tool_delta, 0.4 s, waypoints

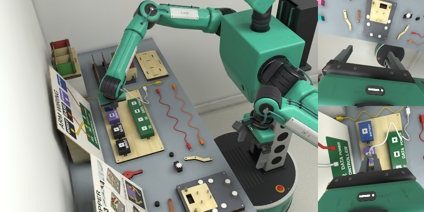R -266 1029 1165, -13 87 47, 95 -2 30, 15. L 244 882 743, -13 99 -4, -31 0 95, 110. Base. Camera 1143, -4 67 74, 100 6 0

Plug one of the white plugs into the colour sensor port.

R491489531501521500485 L499499500
